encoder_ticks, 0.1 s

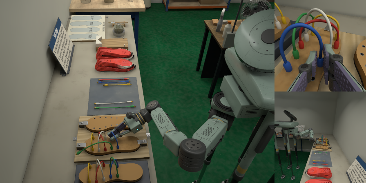R joints -53 105 98 138 -31 -94 69, 752 -8 63, 87 30 -40, 33 -94 2, 10. Torso joints 604. Base. Camera 736 752 1027, -9 -74 -66, -99 10 3
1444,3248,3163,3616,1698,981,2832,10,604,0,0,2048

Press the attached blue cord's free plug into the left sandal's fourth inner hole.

1444,3243,3170,3611,1689,990,2836,0,603,0,0,2048
